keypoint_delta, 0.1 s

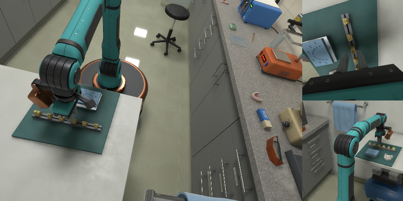R -163 605 349, 0 100 0, -12 0 -99, 26. Camera 673, 18 78 60, 98 -22 0

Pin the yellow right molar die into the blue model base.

R500506499501501500500501500
